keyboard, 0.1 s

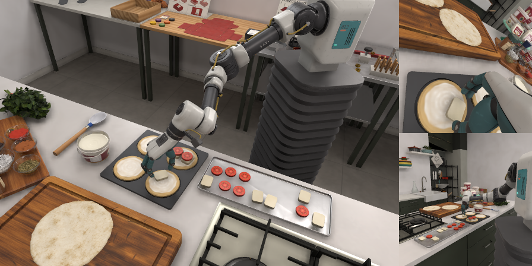R -90 707 641, 0 100 0, -90 0 -44, 52, tips 15 13 124, 24 80 126, 7 80 125, -10 41 62, -21 40 56. Base. Camera 758, 4 64 77, 100 -6 0

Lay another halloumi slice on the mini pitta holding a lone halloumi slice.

> d6 r11 s2 z2
